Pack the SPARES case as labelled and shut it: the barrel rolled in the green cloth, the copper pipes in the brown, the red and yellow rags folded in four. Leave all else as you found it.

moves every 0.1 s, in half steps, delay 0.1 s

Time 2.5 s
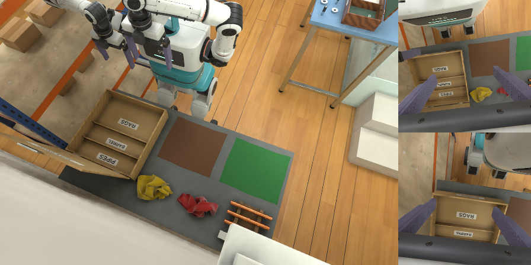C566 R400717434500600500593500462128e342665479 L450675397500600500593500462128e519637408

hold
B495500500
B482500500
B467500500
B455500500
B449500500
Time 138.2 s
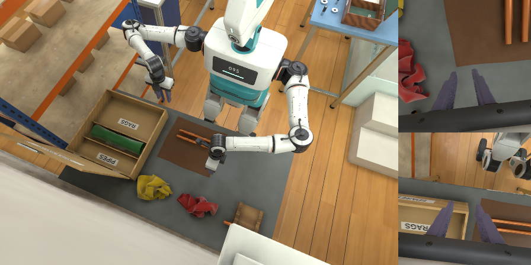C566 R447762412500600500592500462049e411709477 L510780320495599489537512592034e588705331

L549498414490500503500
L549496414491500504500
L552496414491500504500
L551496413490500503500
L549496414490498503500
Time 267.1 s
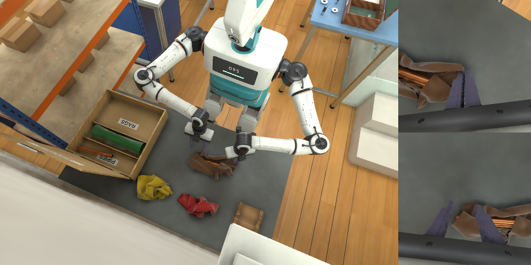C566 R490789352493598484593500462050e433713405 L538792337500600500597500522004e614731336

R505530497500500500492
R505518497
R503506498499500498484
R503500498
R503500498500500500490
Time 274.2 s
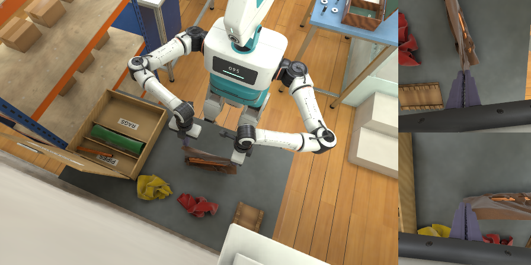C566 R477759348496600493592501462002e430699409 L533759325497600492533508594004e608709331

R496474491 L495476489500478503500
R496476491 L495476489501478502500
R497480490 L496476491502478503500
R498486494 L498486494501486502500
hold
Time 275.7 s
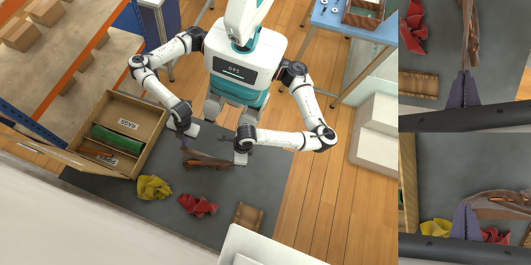C566 R476753345497600492592500462002e431695409 L532753322497600492512508599004e607705331

hold
hold
hold
hold
R504506509 L504504512500506500500
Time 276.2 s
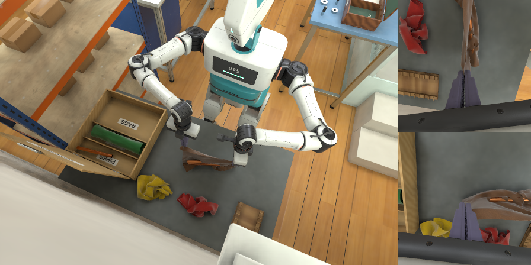C566 R476753345497600492592500462002e431695409 L532753322497600492512508599004e607705331

R508512521 L508510521500514500500
R509514526502498499500 L510512525499516498500
R510512525 L510512525500514497500
R510514525 L510514525502514499500
R510514525 L511514526502516499500
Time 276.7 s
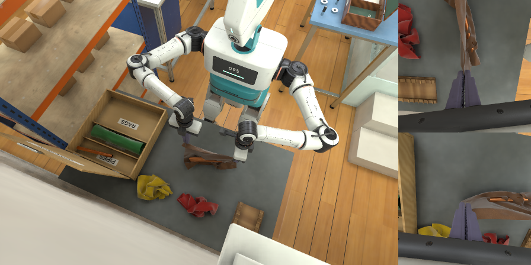C566 R478756351497600492593500463002e430697410 L534756328497600493524508597004e609706331

R511518526503500500500 L511516526502516499500
R510522527504500499500 L510520527503516498500
R510524527503500498500 L511524529503516498500
R510524527503500498500 L511524529503514498500
R511524529 L512524528503514498500
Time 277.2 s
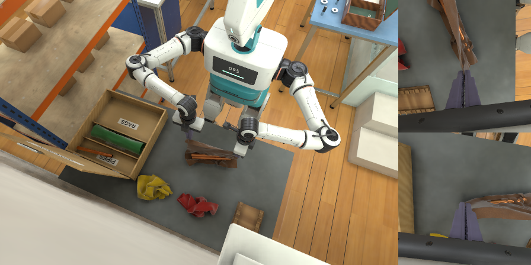C566 R481761358498600495593500462002e427699412 L537761335498600495539506592004e612709332

R512522528504500499500 L511524526503516498500
R510522525 L510522525502516499500
R509524523 L509522523502516499500
R508524521503500498500 L508522521503516498500
R508522521 L508522521503518498500
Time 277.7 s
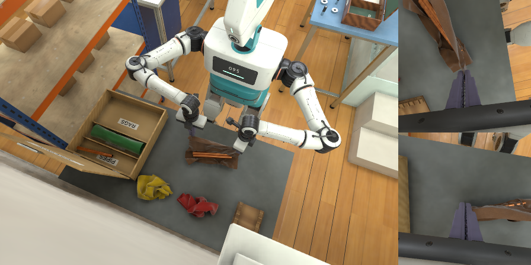C566 R484768365499600497593500463002e426703413 L540768342499600497552503585004e614712333

R509522520 L509522520503518498500
R509522520502500499500 L509522520502516499500
R508522521 L508522521503516500500
R507520520503500498500 L508522521503516500500
R504512512 L505514511502510499500
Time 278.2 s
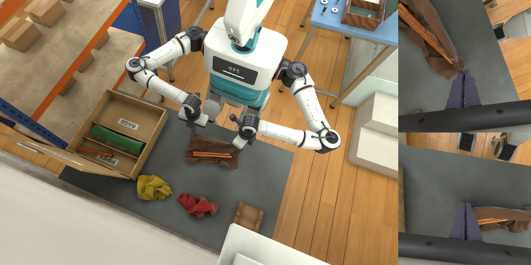C566 R486774371500600499593500463002e425706415 L542774348499600500565501576004e616715333

R502504503 L502504503
hold
R500500500
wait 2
R501502502 L500502500500502500500
R503512508 L503512508500506500500
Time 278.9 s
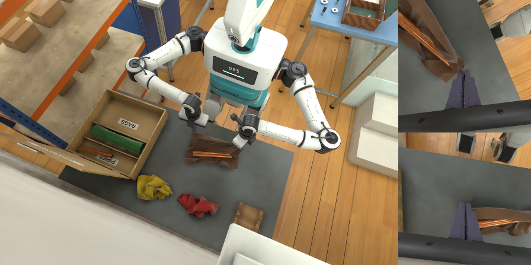C566 R487775372501600500593499463002e425707415 L543775349500600500567500574004e616716333

R505522514501500502500 L506524515500510500500
R507526517 L506528518500512500500
R508528519 L507528517500512500500
R508530519500502500500e498506501 L507528517500512500500
R507528517e500506500 L506526515500512500500e504506502
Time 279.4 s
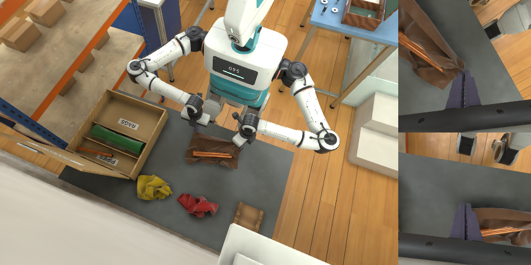C566 R488782376500600500593500462002e425710415 L545782353500600500574500567004e617719334

R506524515 L506526515500510500500
R505524514500500500500 L505524511500510500500
R504526512 L505526511500512500500
R504526509 L504524509500510500500
R504524509 L504524512500510500500
